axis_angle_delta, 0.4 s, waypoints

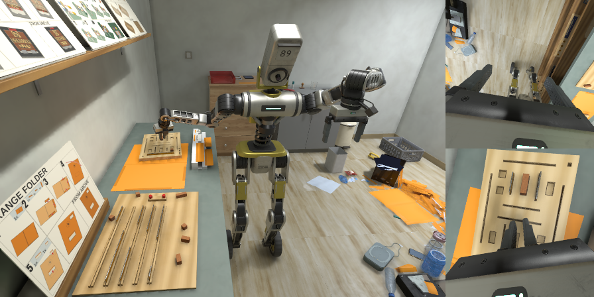R -194 -605 927, -42 -22 -88, -47 88 0, 15. L 464 156 1226, 0 0 -100, 0 -100 0, 110. Base. Camera 1208 -337 1603, -87 7 -48, 8 100 2

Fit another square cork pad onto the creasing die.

right position: 12.6 -1.2 -0.1; rotation: 0.08 -0.08 0.99 23.1; gripper: 2.7
left position: 0.0 0.0 0.1
base: 0.0 0.0 0.0
